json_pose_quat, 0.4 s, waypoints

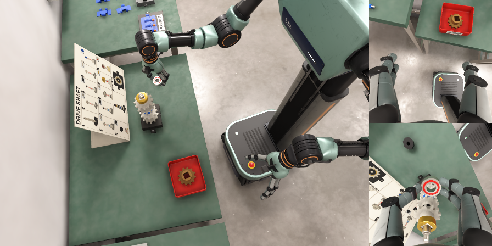R 556 -252 211, 1 0 -100, -72 69 0, 34, tips 0 -26 146, 12 25 147, -12 26 147. L 330 280 203, 50 0 -87, 0 -100 0, 126, tips 0 75 145, 12 -74 147, -12 -74 147. Base. Camera 578 391 1155, -7 -39 -92, -94 32 -7
{"right": {"position": [0.556, -0.252, 0.211], "rotation": [0.003, -0.391, 0.920, 0.000], "gripper": 0.034, "thumb": [0.000, -0.026, 0.146], "index": [0.012, 0.025, 0.147], "middle": [-0.012, 0.026, 0.147]}, "left": {"position": [0.330, 0.280, 0.203], "rotation": [0.000, 0.966, -0.001, 0.258], "gripper": 0.126, "thumb": [0.000, 0.075, 0.145], "index": [0.012, -0.074, 0.147], "middle": [-0.012, -0.074, 0.147]}, "base": [0.000, 0.000, 0.000]}

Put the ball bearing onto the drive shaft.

{"right": {"position": [0.610, -0.211, 0.276], "rotation": [0.001, -0.399, 0.917, 0.002], "gripper": 0.019, "thumb": [0.000, -0.016, 0.143], "index": [0.012, 0.018, 0.145], "middle": [-0.012, 0.017, 0.145]}}
